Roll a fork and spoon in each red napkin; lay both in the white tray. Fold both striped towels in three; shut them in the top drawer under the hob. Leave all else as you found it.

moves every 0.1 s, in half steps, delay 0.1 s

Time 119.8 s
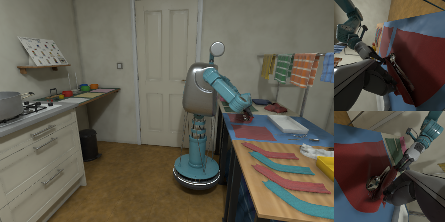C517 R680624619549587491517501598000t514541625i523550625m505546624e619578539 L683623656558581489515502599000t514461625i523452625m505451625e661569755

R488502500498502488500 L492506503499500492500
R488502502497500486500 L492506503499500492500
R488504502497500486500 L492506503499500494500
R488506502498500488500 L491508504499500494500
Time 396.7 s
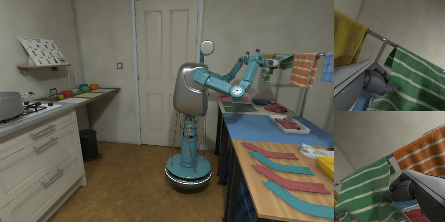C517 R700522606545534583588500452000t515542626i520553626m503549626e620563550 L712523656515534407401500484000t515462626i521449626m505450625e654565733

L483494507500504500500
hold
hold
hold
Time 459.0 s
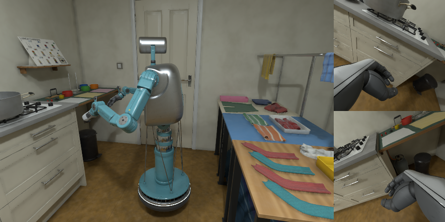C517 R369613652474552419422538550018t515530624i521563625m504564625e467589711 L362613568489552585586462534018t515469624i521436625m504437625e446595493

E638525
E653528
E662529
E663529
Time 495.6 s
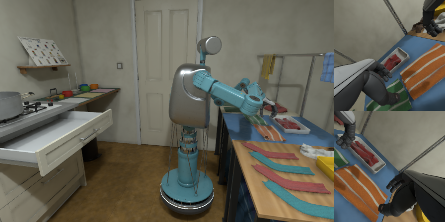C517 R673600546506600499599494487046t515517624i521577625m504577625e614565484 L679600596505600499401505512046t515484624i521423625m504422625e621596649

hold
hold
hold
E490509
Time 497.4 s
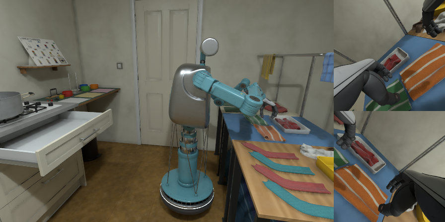C517 R674601545505600499599495487046t515516624i521577625m504577625e613566484 L680601594505600499401505512045t515484624i521423625m504423625e621596649

R516536484500502504500 L519532477500504504500t500499500e517484504
R516540486500502504500 L519536475500504504500e512490499
R514542486500502504500 L517540476e510492497
R515540488500504504500 L517540478499502504500e510488499
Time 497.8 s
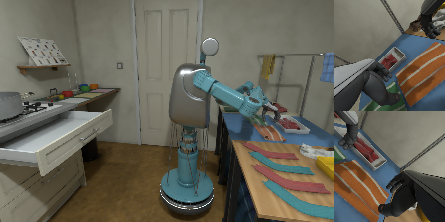C517 R677609542502600499599498485045t515516624i521577625m504577625e612568484 L684608590502600500401502515045t515483624i521423625m504423625e625593650

R513544488500504504500 L514542482500504504500e506494497
R511546491500502504500 L512544484500504504500e499502492
R507546493500502504500 L508548485e495508491
R505544495 L506548487500502502500
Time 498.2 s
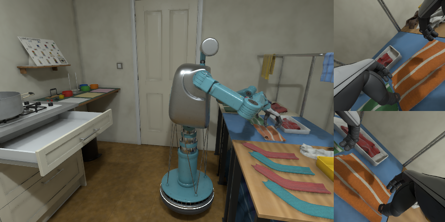C517 R679618540499600500599501483045t515516624i521577625m504577625e611571485 L687617585499600501401499517044t515483624i521423625m504423625e626591648

R503546496 L505548491
R504544498 L503548494
R502542498 L501546496
R500538500 L500540500
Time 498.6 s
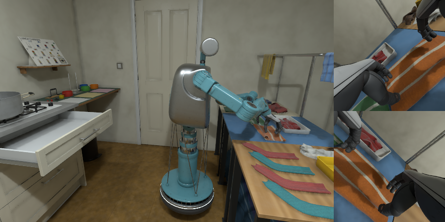C517 R680627539498600500598502483045t515516624i521577625m504577625e610575486 L688627583498600501402498518044t515483624i521423625m504423625e624593647

R500530500 L500530500
R500522500 L500522500
R500512500 L500512500
hold
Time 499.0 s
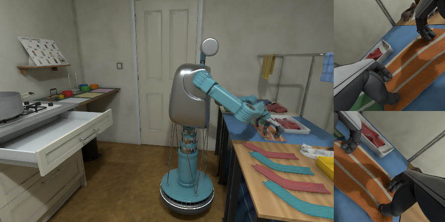C517 R681634539498600500598502483045t515516624i521577625m504577625e609577487 L688634583498600501402498518044t515483624i521423625m504423625e622595646

Rt500501500
hold
hold
Li500499501m501499501
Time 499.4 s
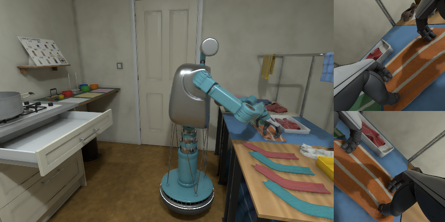C517 R680634539498600500598502483045t515517624i521577625m504577625e609578488 L688634583499600500402499518044t515483624i521424625m504423625e622595646

R500502500m501500500
R500506500 L500508502
Li500499500
R500506500m500501500
Ri500499500
Li500498500
Rm500501501
Rt500503500i500498500m500498501 Lt500497500i500503500m500502500
Rt500505500i500496500m500496500 Lt500495500i500505500m500505500
Ri500496500m500495500
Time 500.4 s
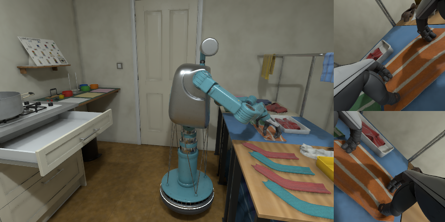C517 R680635539499600500598501483044t515517624i521577625m504576625e609578488 L688634583499600500402499518044t515483624i521424625m504424625e622595647

Rt500504500i500496500m500495500 L498508500t500496500i500505500m500505500
Rt500504500i500496500m500496500 Lt500496500i500505500m500505500
Rt500504500i500496500m500496500 Lt500496500i500505500m500505500
Rt500505500i500496500m500496500 Lt500496500i500506500m500505500
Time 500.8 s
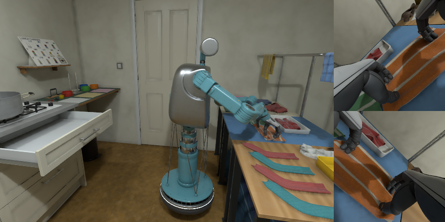C517 R681634539499600500598501483036t515521624i521572625m504571625e609578488 L688634583499600500402499518035t515479624i521429626m504429625e622595646

Rt500505500i500496500m500496500 Lt500495500i500506500m500505500
Rt500505500i500496500m500496500 Lt500495500i500506500m500505500
Rt500505499i500496500m500496500 Lt500495500i500506500m500505500
Rt500506499i500496500m500496500 Lt500494500i500506500m500505500
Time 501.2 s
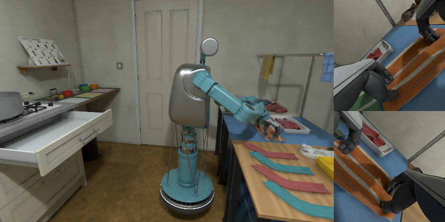C517 R680634539498600500598502483028t515524625i521568625m504567625e609578488 L688634583499600500402499518025t515475625i521434626m504434625e622595646

Rt500505500i500496500m500496500 Lt500494500i500506500m500505500
Ri500496500m500496500 Lt500494500i500507500m500505500
Rt500503500i500496500m500496500 Lt500494500i500507500m500505500
Rt500505500i500495500m500496500 Lt500493499i500508499m500505500
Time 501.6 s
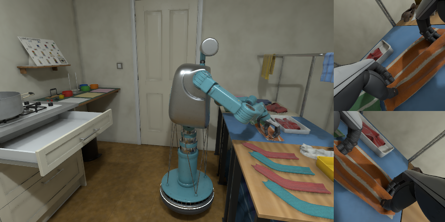C517 R680634539499600500598501483019t515529625i521564625m504562625e609578488 L688634583499600500402499518015t515470625i521440626m504440625e622595646

Rt500505500i500495500m500496500 Lt500492499i500503499m500506500
Rt500505500i500495500m500496500 Lt500492499m500506500
Rt500506500i500495500m500495500 Lm500506499
Rt500507499i500494500m500495500 Lt500498499i500502499m500501499
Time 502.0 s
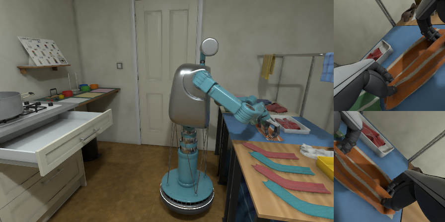C517 R680634539498600500598502483013t515531625i521559626m504558625e609578488 L688634583499600500402499518006t515465625i521444626m504445626e622595646

Rt500503499i500493500m500495500 Lt500490497i499507498m500503498
Ri500493499m500494499 Lt501482493i499512496m500506497
Ri500491498m500498499 Lt502476491i499515494m500508497
Rt500508498i500494498m500497498
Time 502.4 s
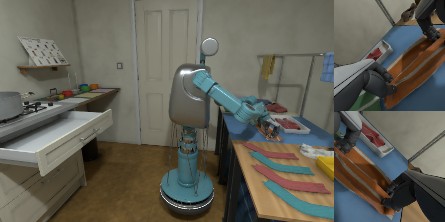C517 R681634539499600500598501483010t515530625i521555627m504555626e609578488 L688634583499600500402499518002t515464625i521447625m504447625e622595646

Rt501517495i499490496m500495497
Rt502524492i498485493m500493496
Rt502524492i498486494m500493497
hold
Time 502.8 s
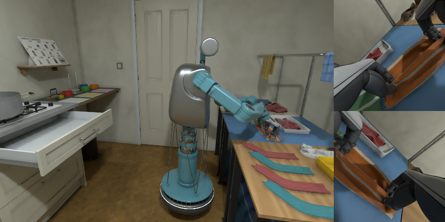C517 R680635539498600500598502483002t515535624i521551625m504553624e609578488 L688634583499600500402499518001t516464625i523448625m504447625e622595646

hold
Ri499486494
Rt503522492i499485494m501493497
hold
hold
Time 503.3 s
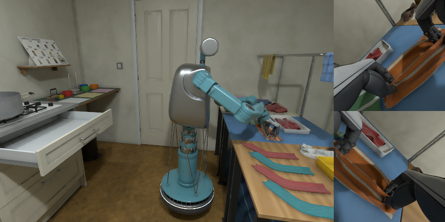C517 R680634539498600500598502483001t516535625i526549625m504552625e609578488 L688634583499600500402499518001t516464625i523448625m504447625e622595646

Rt502524491m501492496
Rm501492497
hold
hold
Rt502525491
hold
Rm500492496
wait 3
Ri493487494
hold
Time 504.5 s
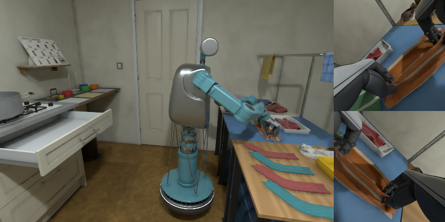C517 R681634539498600500598502483001t515535625i527548625m503552625e609578488 L688634583499600500402499518001t516464625i523448625m504447625e622595646

hold
Ri497484493
hold
hold
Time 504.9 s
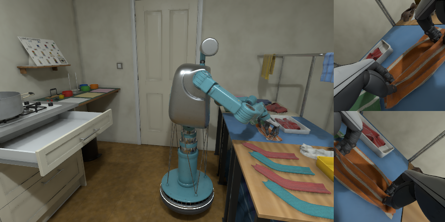C517 R680634539498600500598502483001t513535625i521549625m503552625e609578488 L688634583499600500402499518001t516464625i523448625m504447625e622595646

hold
R500502496 L500504502
R500496496 L500498502
R502488498 L500488502
R502480500 L502480502
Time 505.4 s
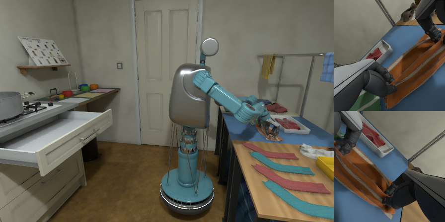C517 R680634539498600500598502483001t513535625i521549625m503552625e609578488 L688634583498600501402498518001t516463625i523448625m504447625e622595646

R502476500 L502476502
R502476500e505484493 L502476500
R502476500 L504476500
R502476500 L506476499
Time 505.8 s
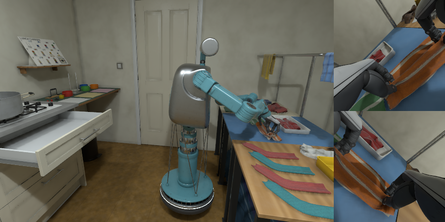C517 R681629539498600500598502483001t513535625i521549625m503552625e610576487 L688629583498600501402498518001t516463625i523448625m504447626e623594646

R504476500 L506478499
R506476497 L504478500
R508478497 L506478497
R508478499 L506478499
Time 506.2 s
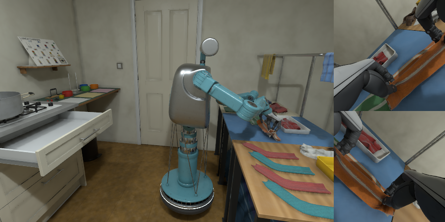C517 R682624539498600500598502482001t513535625i521549625m503552625e611573486 L689624583498600501402498518001t516463625i523448625m504447626e625593646

R506482499 L506482499
R504488500 L506486499
R502494500
hold
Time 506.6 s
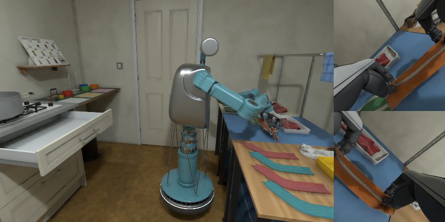C517 R683620539498600500598502483001t513535625i521549625m503552625e612572486 L691620582498600501402498518001t516463625i523448625m504447626e627591645

hold
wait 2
R500488502 L499488504
R499474506500500498500 L497474506500498498500
R497460510500498496500 L495460511498498496500
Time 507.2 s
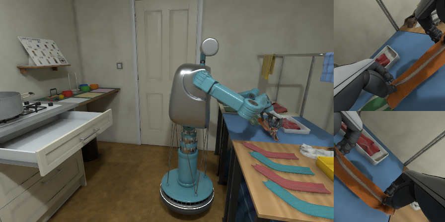C517 R683619539498600500598502483001t513535625i521549625m503552625e612571486 L691619583498600501402498518001t516463625i523448625m504447626e627591645

R498450512499498494500 L496450515499498494500
R498444512499498494500e512474497 L496444515499498494500e512484517
R498444514499498494500 L496442515500498496500
R498442514499498494500 L494444515500498496500
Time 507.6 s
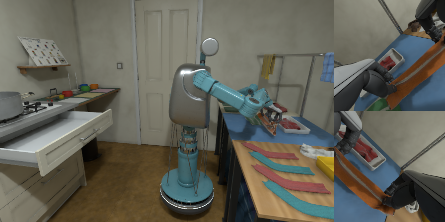C517 R683609541502600499599498484001t513535625i521549625m503552625e614568486 L690609585502600500401502516001t516463625i523448625m504447626e628589647

R498442514500498496500 L494444517499498494500
R498444514500498496500 L494444517499498494500
R498444514499496494500 L496444515500498496500
R498444514 L496444513500498496500
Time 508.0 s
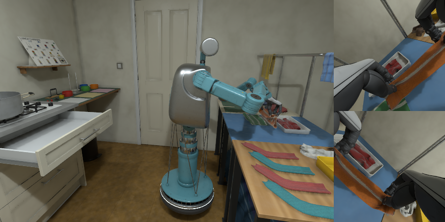C517 R682597544506600499599494485001t513535625i521549625m503552625e617563487 L689597589506600499401507515001t516463625i523448625m504447626e631586649

R500444512500498496500 L496446513500498496500
R500456512500498496500 L496454513500498496500
R499468508500498496500 L497468510500498496500
R499484504 L499482504
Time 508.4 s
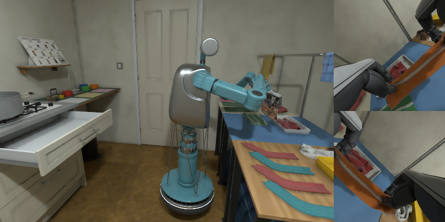C517 R682586547509600499599491487001t513535625i521549625m503552626e619559488 L688586591509600499401510513001t516463625i523448625m504447626e633582650

hold
R500500500
hold
hold
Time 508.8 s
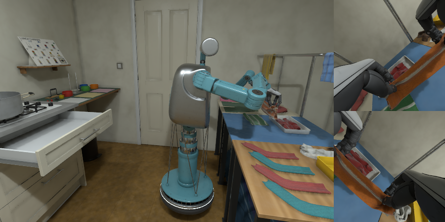C517 R682584548510599499599490487001t513535625i521549625m503552626e619558489 L688584592511599498401511513001t516463625i523448625m504447626e634581650

hold
hold
hold
hold
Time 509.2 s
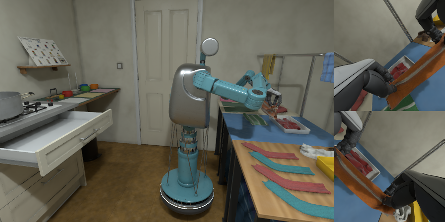C517 R682584548510599499599490487001t513535625i521549625m503552626e619558489 L688584592511599498401511513001t516463625i523448625m504447626e634581650

hold
hold
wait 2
B500499498
B500499493
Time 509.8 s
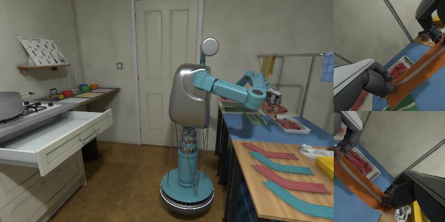C517 R682584548510599499599490487001t513535625i521549625m503552626e619558489 L688584592511599498401511513001t516463625i523448625m504447626e634581650

L500500500 B500498486
B500496480
B501494474
B501494468
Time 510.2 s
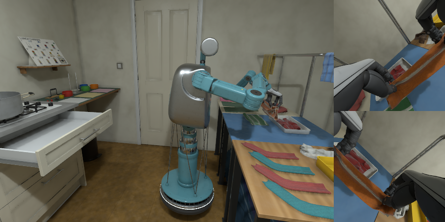C517 R680584542510599498598490484001t513535625i521549625m503552626e615558485 L688584585510599498402511517001t516463625i523448625m504447626e636581645

B500493462
B500492456
B500490451
B500489446
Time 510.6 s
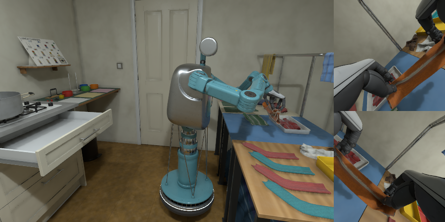C517 R674584523510599497596490472001t513535625i521549625m503552626e603558474 L686584566510599497405511528001t516463625i523448625m504447626e642581631

B501489442
B501488437
B500487433
B500486430
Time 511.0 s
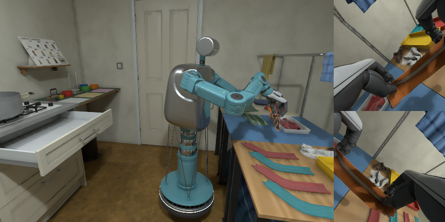C517 R660584496509599496589490456000t513535625i521549625m503552626e581558461 L679584536509599495411511544001t516463625i523448625m504447626e648581608

B500486427
B500485423
Rm501491496 B500485421
B500485420
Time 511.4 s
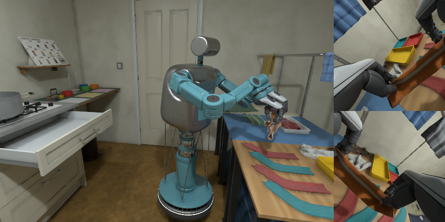C517 R635584467508599494577490437001t513535625i521549625m503552626e550558450 L663584501508599493423511563001t516463625i523448625m504447626e649581578

B500484419
B500484417
B500484417
B500484418
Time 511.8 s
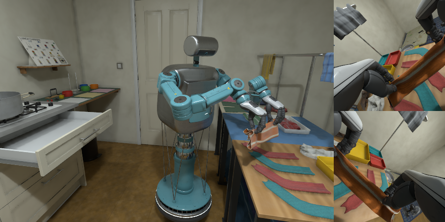C517 R600584441506599492558490419000t513535625i521549625m503551626e514558446 L636584467506599491442510581001t516463625i523448625m504447626e642581546

B501484418
B501485419
Li497512495 B500485421
B500485423
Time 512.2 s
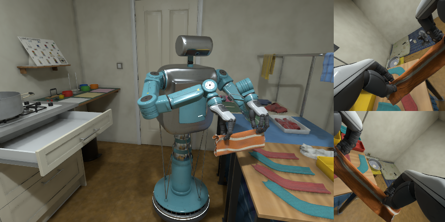C517 R560584425504599490536490407000t513535625i521549625m503551626e478558452 L601584441504599490464510593000t516463625i523448625m504447626e627581516

B500485426
B500486429
B500487432
B500488436
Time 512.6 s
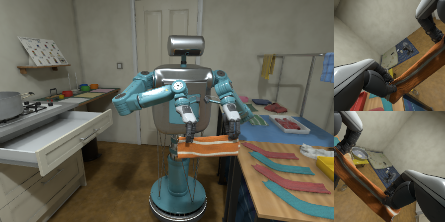C517 R521584420502599490514490401000t513535625i521549625m503551626e447558465 L565584426501599490487510599000t515463625i520447625m504448625e607581493

B500489441
B501489445
B501490450
B500492455
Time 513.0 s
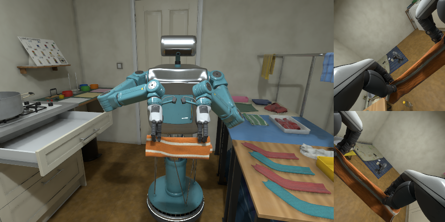C517 R489584422500599490495490401000t513535625i521549625m503551626e425558480 L533584420499599489505511599000t516463625i520447625m504448625e587581478

Rt505525491 B500493461
B500493467
B501494473
Li500513494 B501496479
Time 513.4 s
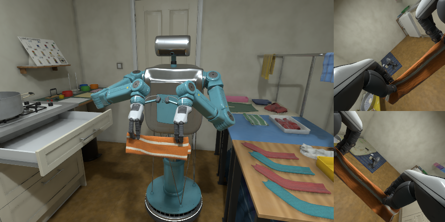C517 R469584427498599490482490402000t513535625i521549625m503551626e413558493 L512584419498599490518511598000t516463625i520447625m504448625e573581470

B500498485
B500499491
B500499496
B502500495
